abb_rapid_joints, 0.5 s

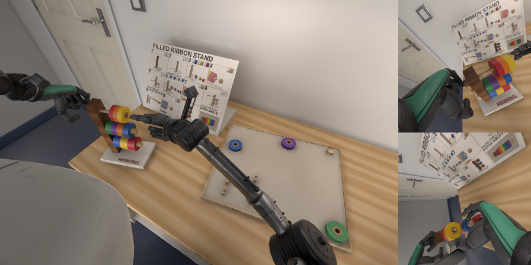R joints 66 24 -51 106 53 -52 135, 573 124 208, 9 100 1, 70 -6 -71, 57, tips 15 11 124, 24 82 126, 6 82 125, -10 40 66, -22 39 60. L joints 103 78 -72 108 85 -69 31, 559 318 207, 0 -18 -98, -100 4 -1, 19, tips 17 -24 106, 17 -71 108, 6 -44 74, -10 -40 66, -22 -39 59. Torso joints 148. Base. Camera 178 -152 601, 67 17 -72, 20 -98 -4
T_ROB_R: MoveAbsJ [66.2,23.7,-50.7,106.1,52.8,-51.9,134.9], vmax, fine, tool0;
T_ROB_R: g_MoveTo 56.6;
T_ROB_R: Set_thumb [14.9,10.7,124.3];
T_ROB_R: Set_index [24.2,82.4,125.5];
T_ROB_R: Set_middle [5.8,82.2,125.3];
T_ROB_R: Set_ring [-9.9,40.1,66.2];
T_ROB_R: Set_little [-21.6,39.4,59.7];
T_ROB_L: MoveAbsJ [103.3,78.5,-71.7,107.6,85.5,-68.9,31.2], vmax, fine, tool0;
T_ROB_L: g_MoveTo 18.6;
T_ROB_L: Set_thumb [16.8,-23.7,106.4];
T_ROB_L: Set_index [16.8,-70.7,107.8];
T_ROB_L: Set_middle [6.2,-43.9,73.8];
T_ROB_L: Set_ring [-9.8,-40.0,65.9];
T_ROB_L: Set_little [-21.5,-39.0,59.5];
Set_torso [148.4];
Set_base [0.0,0.0,0.0];

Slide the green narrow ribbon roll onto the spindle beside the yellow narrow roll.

T_ROB_R: MoveAbsJ [68.2,41.7,-47.3,117.9,62.3,-69.2,133.3], vmax, fine, tool0;
T_ROB_R: g_MoveTo 56.9;
T_ROB_R: Set_thumb [14.8,10.2,124.3];
T_ROB_R: Set_index [24.2,82.6,125.5];
T_ROB_R: Set_middle [5.8,82.4,125.3];
T_ROB_R: Set_ring [-9.9,40.1,65.8];
T_ROB_R: Set_little [-21.6,39.5,59.4];
T_ROB_L: MoveAbsJ [103.3,78.4,-71.7,107.6,85.4,-68.9,31.2], vmax, fine, tool0;
T_ROB_L: g_MoveTo 18.4;
T_ROB_L: Set_thumb [16.8,-23.6,106.4];
T_ROB_L: Set_index [16.8,-71.0,107.9];
T_ROB_L: Set_middle [6.2,-43.9,73.9];
T_ROB_L: Set_little [-20.6,-38.3,59.4];
